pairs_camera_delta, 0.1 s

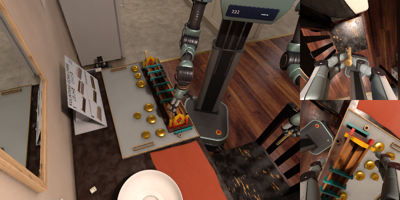R 164 25 1126, 0 63 77, -66 58 -48, 123, tips 0 -70 145, 12 69 146, -12 70 147. L 656 155 948, 0 63 77, -100 -3 3, 6, tips 0 11 145, 12 -13 146, -12 -12 146. Base. Camera 1800, 0 -63 -77

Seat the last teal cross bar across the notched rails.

R: position x=+14 y=+28 z=-24 rotation rx=+0.1 ry=+5.9 rz=+7.2 grip=+1 thumb thumb_x=+0 thumb_y=+0 thumb_z=+0 index index_x=+0 index_y=+0 index_z=+0 middle middle_x=+0 middle_y=+0 middle_z=+0 | L: rotation rx=+0.1 ry=+0.0 rz=+0.0 grip=-6 thumb thumb_x=+0 thumb_y=-14 thumb_z=-6 index index_x=+0 index_y=+11 index_z=-4 middle middle_x=+0 middle_y=+12 middle_z=-5 | base forward=+0 left=+0 turn_left=+0.0
